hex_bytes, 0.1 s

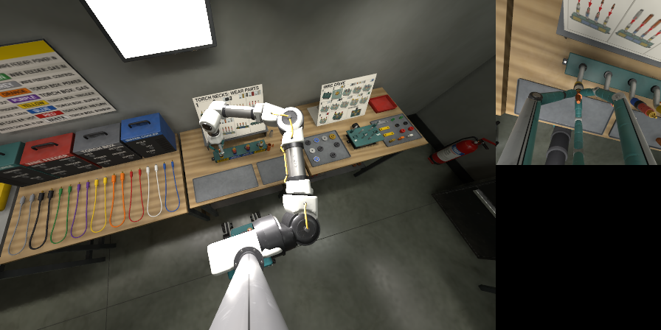R -174 902 484, 0 100 0, 100 0 4, 9, tips 0 -10 199, 10 5 199, -9 6 199. Base. Camera 1073, 0 92 40, 100 0 0

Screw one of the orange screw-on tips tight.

8007FE7FB8077FCA99FFF800800800800800800800800800800800800
